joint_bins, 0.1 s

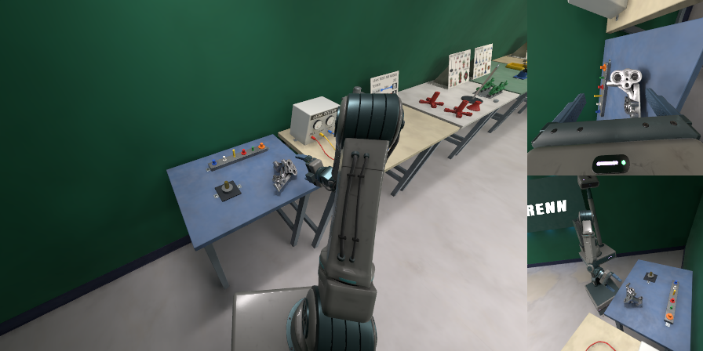R joints 12 36 -12 123 124 55 99, 630 -79 943, 83 35 -44, -28 -41 -87, 110. Torso joints 511. Camera 5 144 1526, 71 -5 -70, -7 -100 0

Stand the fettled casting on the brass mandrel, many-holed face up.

124 133 125 127 132 132 128 255 127
